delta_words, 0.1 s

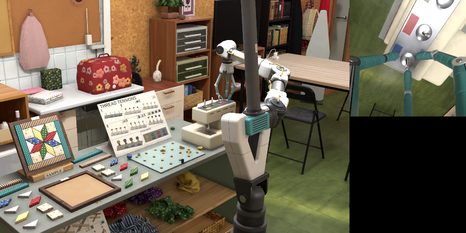R 302 705 2440, 0 100 0, -72 0 70, 37, tips 0 -25 200, 21 13 200, -21 13 200. Base. Camera 1717, 0 32 95, 100 -1 0

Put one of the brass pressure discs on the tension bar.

R left 3 up 20 near 1 open 1t500500500i501500500m500500500 B500500500
